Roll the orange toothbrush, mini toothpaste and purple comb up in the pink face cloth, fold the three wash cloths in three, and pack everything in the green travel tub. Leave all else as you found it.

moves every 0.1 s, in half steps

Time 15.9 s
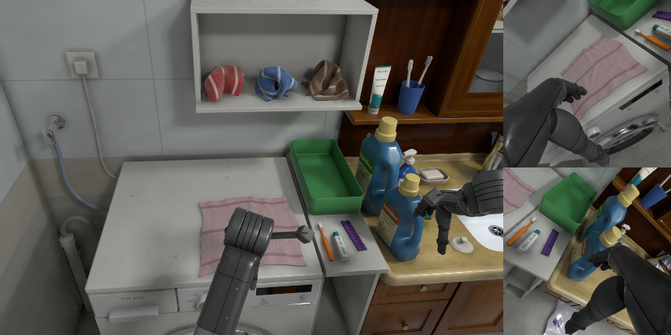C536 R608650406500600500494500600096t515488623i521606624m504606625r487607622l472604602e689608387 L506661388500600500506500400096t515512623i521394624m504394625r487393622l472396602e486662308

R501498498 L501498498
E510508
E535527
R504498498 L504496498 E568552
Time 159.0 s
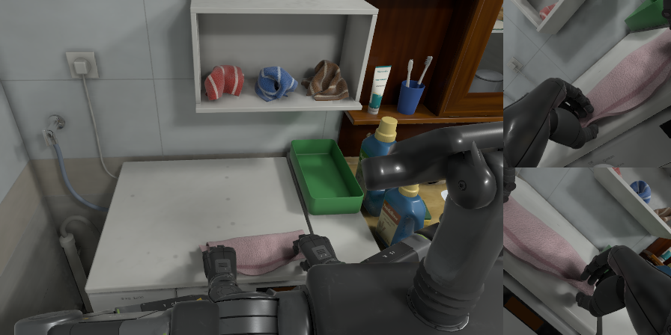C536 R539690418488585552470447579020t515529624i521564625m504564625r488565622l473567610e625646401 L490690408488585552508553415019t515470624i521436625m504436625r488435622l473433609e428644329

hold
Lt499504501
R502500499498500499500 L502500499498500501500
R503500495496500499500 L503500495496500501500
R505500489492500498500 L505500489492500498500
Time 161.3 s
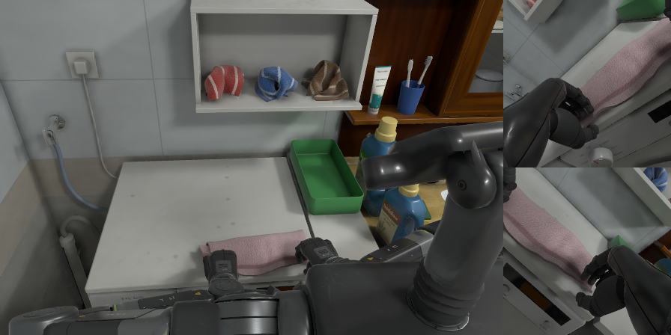C536 R541690412491592539468461586020t515529624i521564625m504564625r488565622l473567610e627645401 L491691403491591540509541409020t515471624i521436625m504436625r488435622l473433609e427641329

R502486499 L501492504t500507500i500493500m500493500r500493500l500493500
R504474499 Lt500513500i500487500m500487500r500489500l500487500
R506468500 L502496501t500516500i500483500m500485500r500483500l500485500
R506476502 Lt500518500i500482500m500484500r500487500l500482499
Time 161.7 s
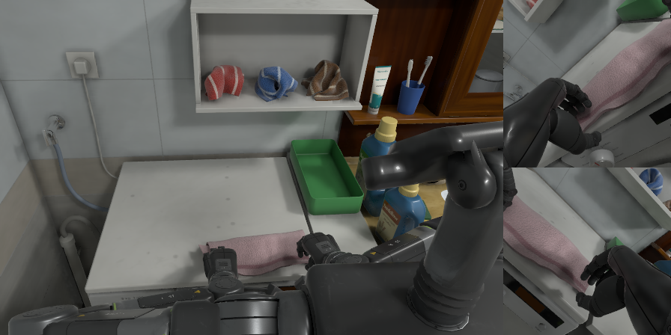C536 R542685412491592539468461586020t515529624i521564625m504564625r488565622l473567610e627643402 L491690403491591540509541409048t515484624i521421625m504422625r487421622l473419609e427641329

Lt500519500i500482500m500482500r500484500l500484498
R502498501 Lt500519500i500486500m500481500r500481500l500485496
Lt500516500i500488501m500483500l500489495
Lr500489499
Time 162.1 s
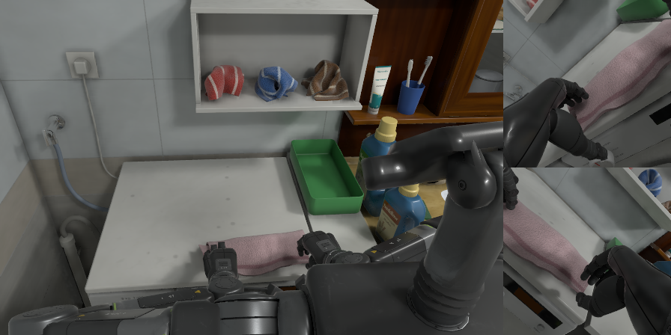C536 R542685412491592539468461586020t515529624i521564625m504564625r488565622l473567610e627643402 L491690403491591540509541409091t515507625i521402626m504400626r487401622l473402605e427641329

Li500495500r500494499
L502498501i500497499r500497500
R502492501 L501494504496500501500l499496498
R504484501 L502490509492500500500
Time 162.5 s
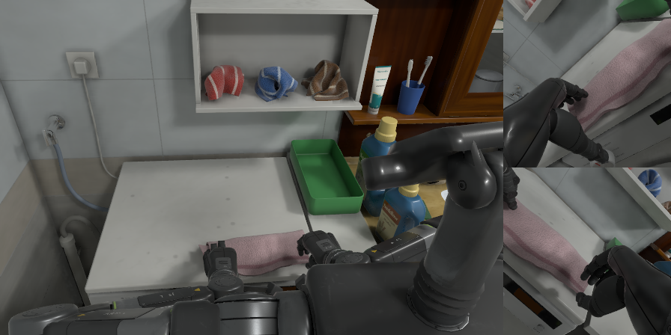C536 R542684412491592539468461586020t515529624i521564625m504564625r488565622l473567610e627643402 L491689404490592538509539408095t515508624i521400626m504398625r487397622l473401605e427641329

R508472502e502480507 L500484515486500496500
R511464505500498500500e511472507 L499480520481500495500e496478522
R520466511498492499500 L500476525476500496500
R528474518496488499500 L501474527476500496500
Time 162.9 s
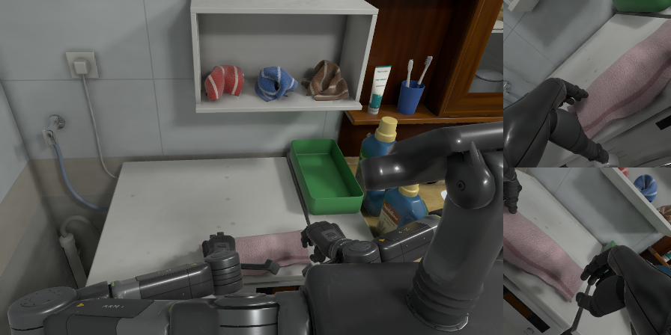C536 R544677414490592537465462586020t515529624i521564625m504564625r488565622l473567610e631638403 L490686408494597525510525404094t515509624i521401626m504398625r487397622l473400604e427637334

R537482524494482498500 L509476527477498494500i500497499
R542486528494478498500 L513476530479496494500
R545488526494476498500e583458476 L521478532481496495500
R543490526494478498500 L527480532483496495500
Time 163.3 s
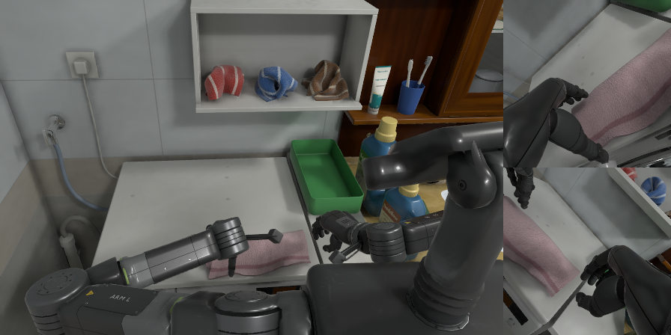C536 R553675419486594532451466580020t515529624i521564625m504564625r488565622l473567610e647630400 L494681414497600509513510401094t515508624i521401626m504398625r487397622l473399604e429638343

R543490526494478498500 L529482532485494496500
R543490526494478498500 L529482532485494496500
R545488526494476498500 L531486531484494498500
R543490526494476498500 L534490529488494499500
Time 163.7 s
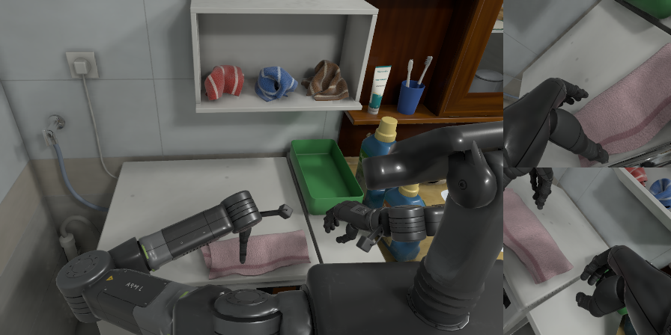C536 R561673425483595525438470572020t515529624i521564625m504564625r488565622l473567610e662623393 L500679421500600498518498402094t515508624i521401626m504398625r487397622l473399604e436641355

R542488528494478498500 L536496528490494497500
R541488525492478498500e536452472 L535500526492494498500
R540488523494478498500e529452475 L533502523494496498500
R534490521494482500500e517456482 L530502520494496498500
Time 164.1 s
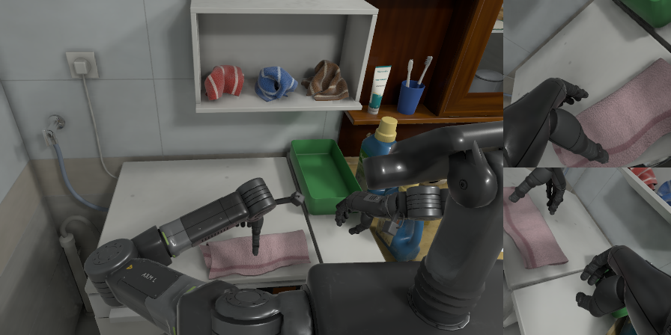C536 R570671430481597518427474563020t515529624i521564625m504564625r488565622l473567610e670614386 L507679426502600492521492403094t515508624i521401626m504398625r487397622l473399604e443644365

R525492515496486501500 L523502514
R516494510498492499500 L514500508498498499500
L506498502
R501496498
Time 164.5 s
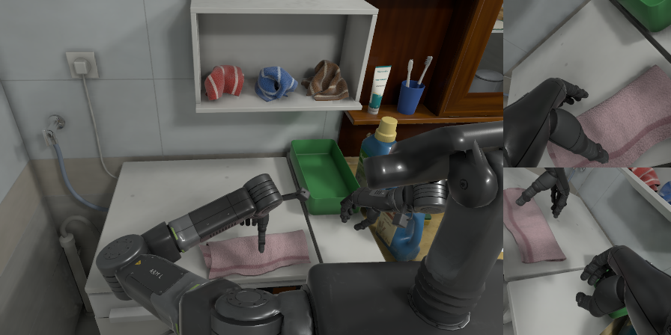C536 R573671433480597515424475560020t515529624i521564625m504564625r488565622l473567610e672609385 L510679428502599490522490403094t515508624i521401626m504398625r487397622l473399604e447645369

hold
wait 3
R499498496 L499498498
hold
L499498498
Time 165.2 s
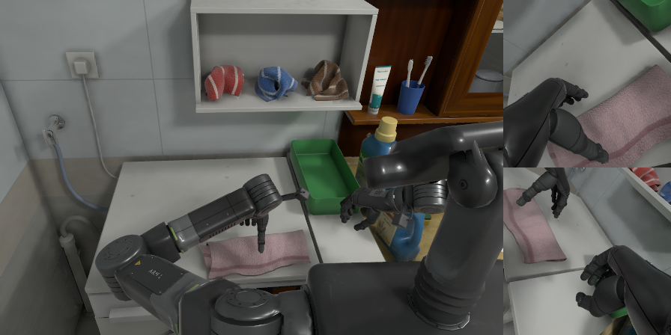C536 R572671432480597515424475560020t515529624i521565625m504564625r488565622l473567610e672609385 L510679428502600490522490403094t515508624i521401626m504398625r487397622l473399604e447645369

R499498498
hold
hold
L501504498
R501498498 L503512497502500501500
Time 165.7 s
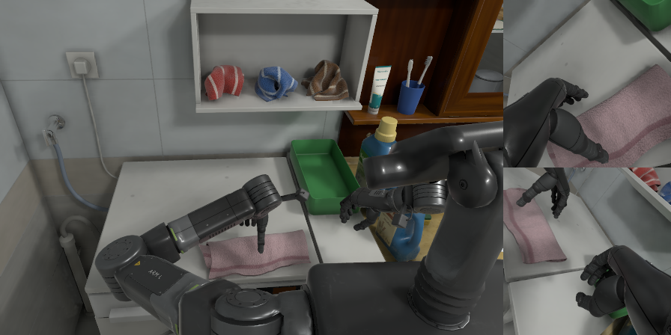C536 R572671432480597515424475560020t515529624i521565625m504564625r488565622l473567610e672609385 L509680428502600490522490403094t515508624i521401626m504398625r487397622l473399604e447645369

L503522497504500501500
L505528497506500502500
L505530497506502502500
L505532497506502502500
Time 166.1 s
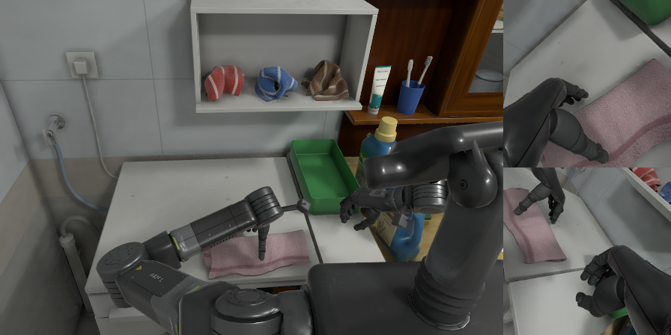C536 R572671432480597515424475560020t515529624i521564625m504564625r488565622l473567610e672609385 L510687428501600494522494403094t515508624i521401626m504398625r487397622l473399604e447648367

L503528497506500502500e498508493
L503522497504500501500
L503514497504500501500
hold
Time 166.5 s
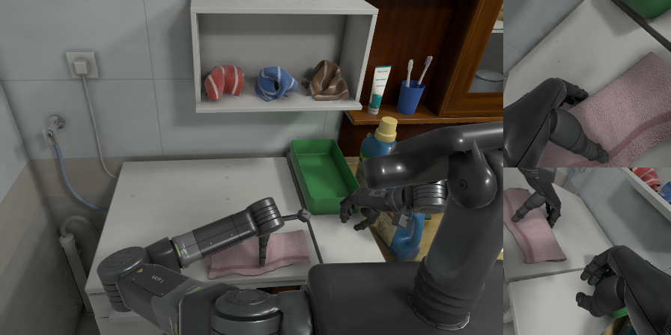C536 R572671432480597515424475560020t515529624i521564625m504564625r488565622l473567610e672609385 L511691428500600497522497402094t515508624i521401626m504398625r487397622l473399604e447650366

L501500498
hold
Lt500499500i500496499l500501501
Lt500493500i500501499m500506500r500506500l500506503
Lt500488500i500507499m500511500r500511500l500510504
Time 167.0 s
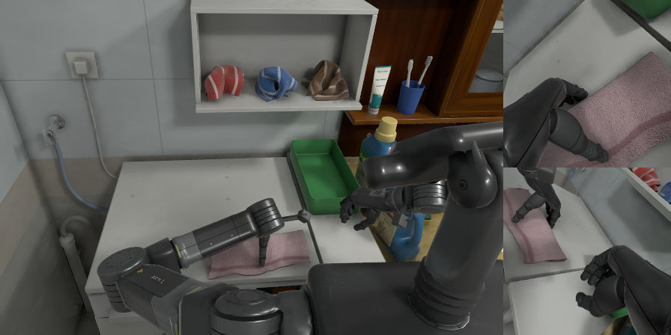C536 R572671432480597515424475560020t515529624i521564625m504564625r488565622l473567610e672609385 L511691428500600497522497402093t515507624i521399626m504398625r487398622l473401605e447650366

Lt500488500i500510500m500512500r500511500
Lt500488500i500511500m500512500r500511500l500509502
Lt500487500i500512500m500512500r500512500l500510501
Lt500487500i500511500m500512500r500512500l500514501
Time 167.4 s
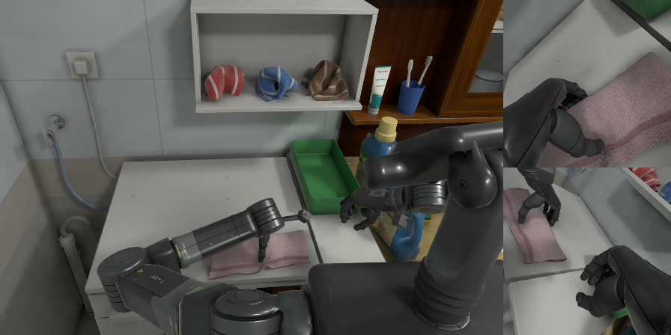C536 R572671432480597515424475560020t515529624i521564625m504564625r488565622l473567610e672609385 L511691428500600497522497402063t515492624i521413626m504414625r487413622l473414609e447650366

Lt500488500i500510500m500512500r500512500l500513500
Lt500490500i500512500m500512500r500512500l500510500
Lt500490500i500512500m500505500r500505500l500504500
Lt499502500i500506500m500506500r500506500l500503500
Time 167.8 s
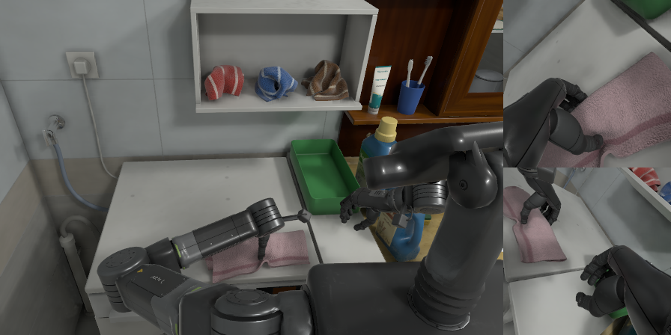C536 R572671432480597515424475560020t515529624i521565625m504564625r488565622l473567610e672609385 L511691428500600497522497402048t516487625i521424626m504425626r487426622l473427609e447650366

Lt499499499i500502499m500502499r500506500l500503500
Lt500493499i500505499m500504499
Lt500486499i500506499m500504499
Lt500484499i500507499m500504499
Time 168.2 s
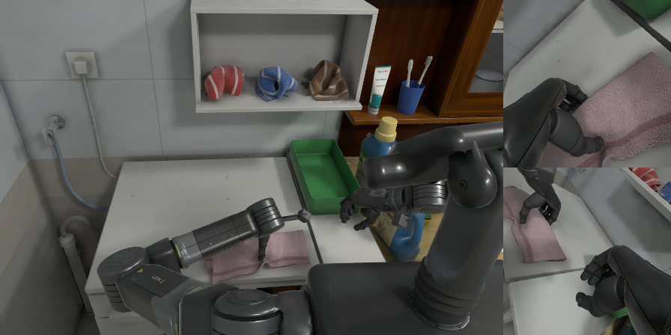C536 R572671432480597515424475560020t515529624i521564625m504564625r488565622l473567610e672609385 L511691428500600497522497402048t516490625i521426626m504427625r487429622l473429609e447650366

hold
Lt500484498i500507499r500503499l500501500
hold
L498500499498500499500m500504499
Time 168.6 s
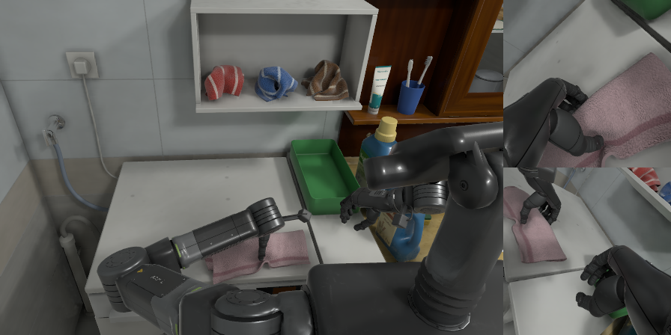C536 R572671432480597515424475560020t515529624i521565625m504564625r488565622l473567610e672609385 L511691428500600497522497402046t516488625i521427625m504427625r487430622l473430609e447650366

Li500507498m500504499r500503500l500501500
L499508498t500488499i500507499m500505500r500504500l500502500
Li500507499m500504499
Ll500502500
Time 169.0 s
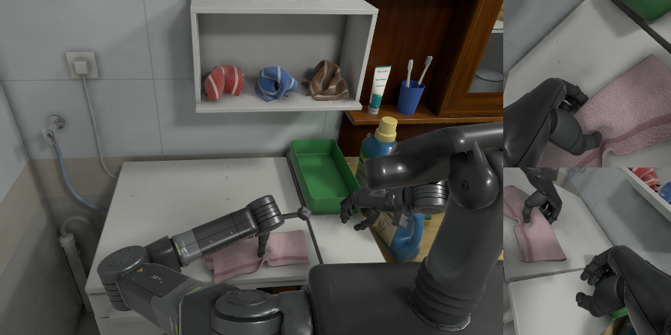C536 R572671432480597515424475560020t515529624i521565625m504564625r488565622l473567610e672609385 L511690428500600496522496403039t516483624i521429625m504430625r487432622l473432609e447649367

Li500508499m500504499r501504499l500502500
Lt500488498
L499508498498500499500t500487498
Lm501504499l500501500
hold
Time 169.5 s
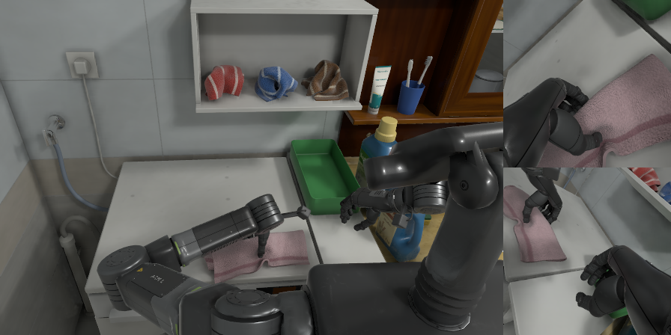C536 R572671432480597515424475560020t515529624i521564625m504564625r488565622l473567610e672609385 L511690428501600495522495403039t516483624i521429626m504430625r488433622l472434609e447649367

hold
Lm500504499
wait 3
L501510498498500499500
hold
hold
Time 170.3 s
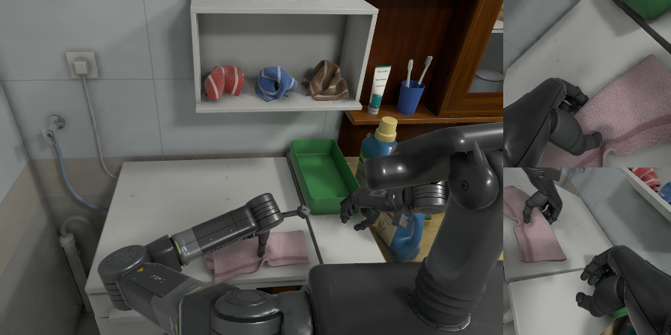C536 R572671432480597515424475560020t515529624i521565625m504564625r488565622l473567610e672609385 L511690428501600494522494403039t516483624i521429626m504430625r488433622l473434609e447649367

L499508496
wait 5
L499504498
L499500498
L499490498r500503500
L498482499m500504499
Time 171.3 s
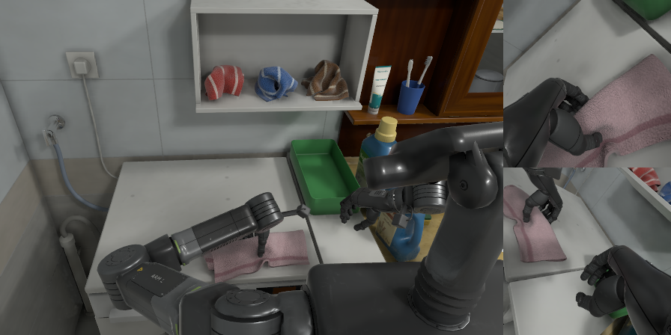C536 R572671432480597515424475560020t515529624i521564625m504564625r488565622l473567610e672609385 L511689428501600494522493403038t516483624i521430626m504431625r488433622l473434609e447649367

L497476503502502501500
L495474505t500489499i500505499m500504500r500503499l500502500
L492472506502502501500t500493499i500505499m500503500r500502499l500503500
L492472506504502501500t500495499
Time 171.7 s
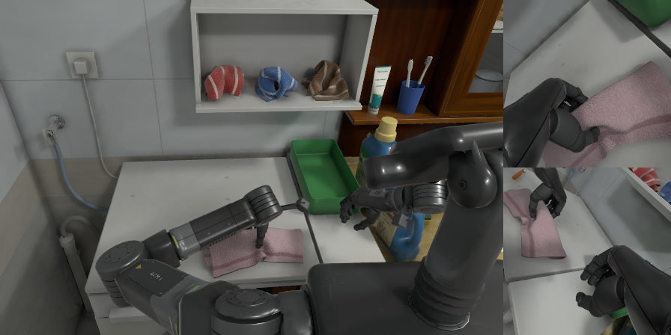C536 R572671432480597515424475560020t515529624i521565625m504564625r488565622l473567610e672609385 L510684429501600494521494402025t516474624i521434625m504435625r487436622l472436609e447647368

L492472506504504501500t499496500i500504500l500503500
L492472506504504501500t499498500i500503500m500502500
L492474506504504501500t499499500i500502500r500501500
L492476508504504501500i500502500m500502500r500500501l500502500
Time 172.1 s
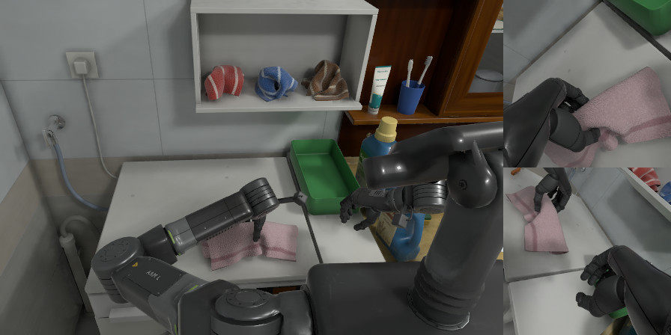C536 R572671432480597515424475560020t515529624i521565625m504564625r488565622l473567610e672609385 L508679431500600497518497402026t516476624i521435625m504436625r487436621l472438609e445645368

L492474508
L492476508504502501500t499498500r500501500
L493482504r500502499
L495488503502502501500
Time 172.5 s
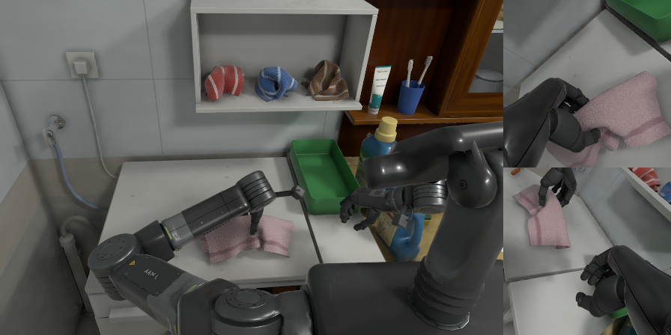C536 R572671432480597515424475560020t515529624i521564625m504564625r488565622l473567610e672609385 L506675433499600500517500401026t515477624i521436626m504436625r487437622l472440609e444643367

L498492499m500502500l500501500
hold
hold
Li500502500
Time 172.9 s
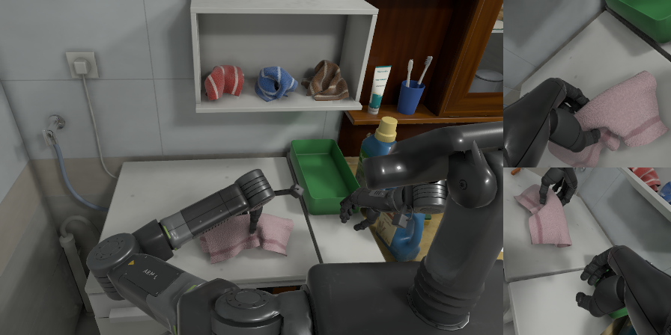C536 R572671432480597515424475560020t515529624i521565625m504564625r488565622l473567610e672609385 L506674433499600500516500401026t515477625i521436626m504437626r487437621l472441609e444642367

hold
Ll500501500
hold
Lm500502500
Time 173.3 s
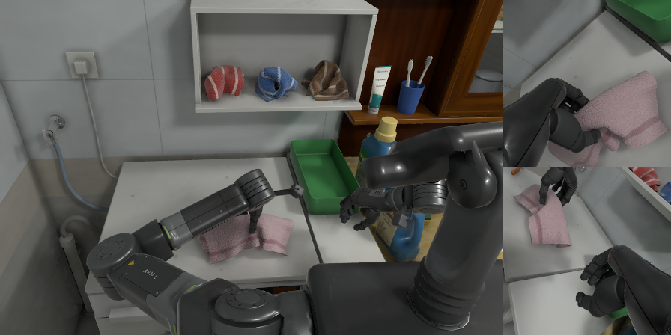C536 R572671432480597515424475560020t515529624i521565625m504564625r488565622l473567610e672609385 L506674433499600500516500401026t515478625i521436626m504437626r487438621l472441609e444642367

L500500500
L499502502
L498506506i500502499m500502499
L499510510498500499500
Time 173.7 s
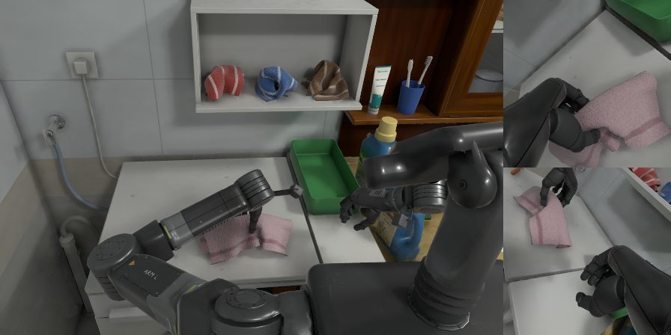C536 R572671432480597515424475560020t515529624i521565625m504564625r488565622l473567610e672609385 L506676435499600500516500401026t515478625i521437626m504437626r487438621l472442609e444643367

L499514512
L497516512498500499500t500496500
L497516512
L497514512498500499500
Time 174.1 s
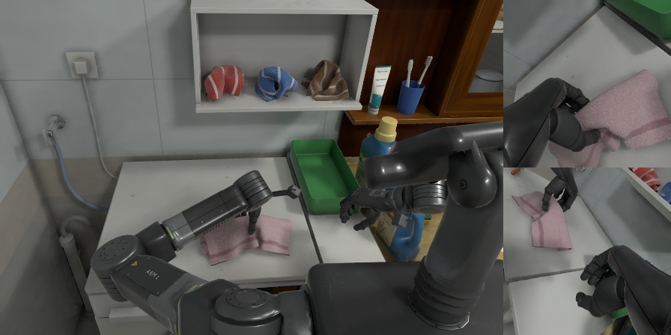C536 R572671432480597515424475560020t515529624i521564625m504564625r488565622l473567610e672609385 L505679437500600498516498401026t515478625i521437625m504438626r487438621l472442609e445644368

L499514512i500502500l500501500e503498505
L499514512
L498514514500500500500m500502500
L499516512498500499500t500495499i500503499l500501500
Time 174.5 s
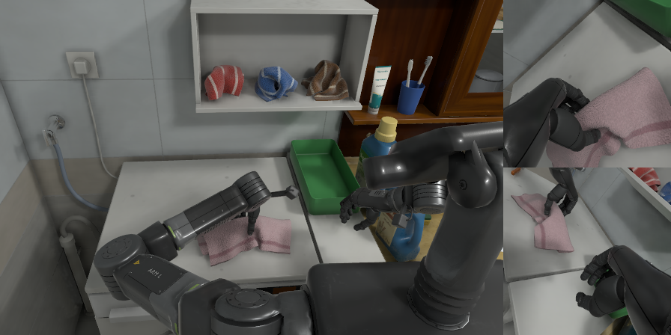C536 R572671432480597515424475560020t515529624i521565625m504564625r488565622l473567610e672609385 L505683441500600497516497401025t515478625i521437626m504438626r487438621l472442609e446644369

L499516512m500503499
L497516512m500503499
L497516512500500500500i500503500
L497516512
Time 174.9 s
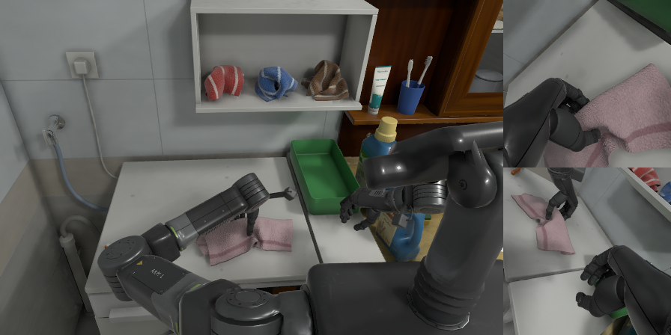C536 R572671432480597515424475560020t515529624i521565625m504564625r488565622l473567610e672609385 L504687443500600496516496401025t515477625i521437626m504438626r487438621l472443609e448646369

L499514510498500499500
L499512510
L500510508
L499508504
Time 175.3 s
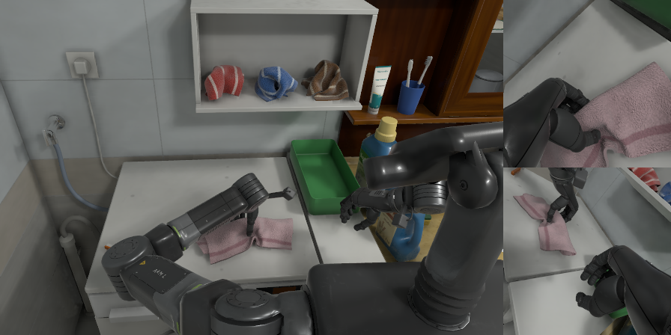C536 R572670432480597515424475560020t515529624i521565625m504564625r488565622l473567610e672609385 L504689446500600495516495401025t515479625i521438626m504439626r487438621l472443609e449647370

L498506501
hold
hold
L499506498
Lr500499500
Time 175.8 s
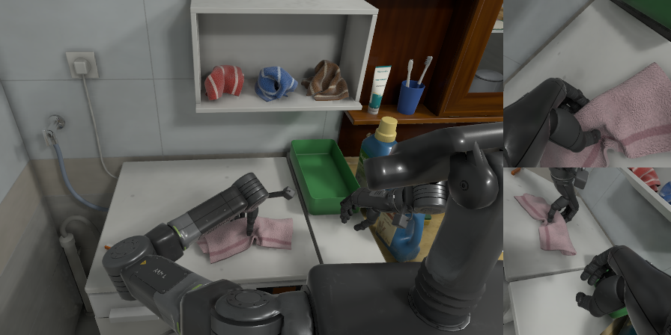C536 R572671432480597515424475560020t515529624i521564625m504564625r488565622l473567610e672609385 L504689446501600495516495401025t515478625i521438626m504439626r487438621l472443609e449647370

Lt500497500i500498500m500497500r500495501l499495501
Lt500504500i500488500m500487500r500489501l499486502
Lt500509500i500482500m500484500r500484500l499480501
Lt500511500i500483499m500486500r500488500l501479499
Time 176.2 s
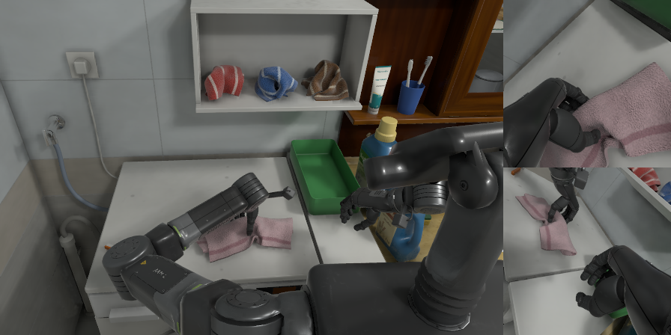C536 R572671432480597515424475560020t515529624i521564625m504564625r488565622l473567610e672609385 L504689446501600495516495401036t515480625i521428626m504429626r487428622l471431611e449647371

Lt500511500i500490499m500490500r500490499l500486498
Lt500509499l501492498
Lt500507499
hold
